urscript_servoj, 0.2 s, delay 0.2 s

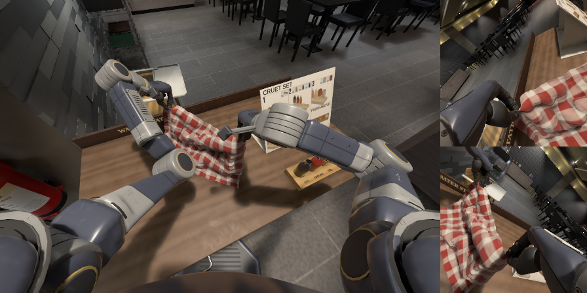R joints 35 69 -73 125 39 -98 62, 436 -75 1048, 12 2 -99, 98 18 12, 0, tips 14 39 124, 24 47 125, 6 48 124, -10 43 56, -22 42 51. L joints -16 58 45 79 -4 -96 -53, 625 213 1015, 10 -5 -99, -87 49 -11, 0, tips 11 -39 124, 18 -51 125, 5 -51 125, -10 -43 56, -22 -42 51. Torso joints 601. Base. Head 0 54. Camera 107 0 1452, 58 0 -81, 0 -100 0
servoj([0.6088, 1.2102, -1.2728, 2.1858, 0.6803, -1.7168, 1.0744]) # right
rq_move(255) # right
set_thumb([0.014, 0.039, 0.124]) # right
set_index([0.024, 0.047, 0.125]) # right
set_middle([0.006, 0.048, 0.124]) # right
set_ring([-0.010, 0.043, 0.056]) # right
set_little([-0.022, 0.042, 0.051]) # right
servoj([-0.2758, 1.0121, 0.7777, 1.3769, -0.0754, -1.6789, -0.9326]) # left
rq_move(255) # left
set_thumb([0.011, -0.039, 0.124]) # left
set_index([0.018, -0.051, 0.125]) # left
set_middle([0.005, -0.051, 0.125]) # left
set_ring([-0.010, -0.043, 0.056]) # left
set_little([-0.022, -0.042, 0.051]) # left
set_torso([0.601])
set_base([0.000, 0.000, 0.0000])
set_head([0.0000, 0.9492])

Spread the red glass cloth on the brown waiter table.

servoj([0.5793, 1.2606, -1.1952, 2.1522, 0.7088, -1.7489, 1.0740]) # right
set_thumb([0.019, 0.069, 0.109]) # right
set_index([0.018, 0.033, 0.118]) # right
set_middle([0.005, 0.035, 0.116]) # right
set_little([-0.021, 0.042, 0.051]) # right
servoj([-0.2725, 1.0390, 0.7793, 1.4971, -0.1026, -1.7584, -0.8909]) # left
set_thumb([0.019, -0.071, 0.109]) # left
set_index([0.019, -0.036, 0.119]) # left
set_middle([0.004, -0.036, 0.117]) # left
set_little([-0.021, -0.041, 0.051]) # left
set_base([0.000, 0.000, -0.0003])
